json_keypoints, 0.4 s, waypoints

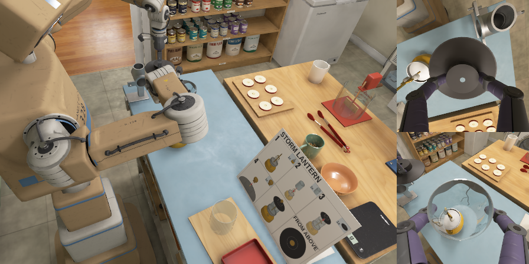R 471 29 330, 60 48 -64, 62 -78 0, 84, tips 0 -54 146, 0 47 146. L 476 308 279, 0 0 -100, 35 94 0, 48, tips 0 32 146, 0 -32 146. Base. Camera 100 -731 1059, 34 58 -74, 90 -43 8
{"right": {"points": [399.6, -28.8, 407.0, 438.8, 69.5, 330.0, 503.9, -11.9, 329.8], "thumb": [0.0, -54.2, 146.0], "index": [0.0, 46.6, 146.5]}, "left": {"points": [476.0, 308.8, 399.1, 487.8, 340.1, 279.0, 464.2, 276.9, 279.1], "thumb": [0.0, 31.8, 145.6], "index": [0.0, -32.3, 146.1]}, "base": [0.0, 0.0, 0.000]}

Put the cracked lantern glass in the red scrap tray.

{"right": {"points": [385.0, -155.9, 380.9, 460.0, -86.5, 303.6, 486.0, -172.3, 303.8], "thumb": [0.0, -34.2, 146.1], "index": [0.0, 16.3, 142.0]}, "left": {"points": [476.0, 308.8, 399.5, 485.2, 333.5, 279.5, 466.7, 283.9, 279.5], "thumb": [0.0, 6.6, 137.7], "index": [0.0, 3.4, 133.2]}, "base": [0.2, -0.3, 0.000]}
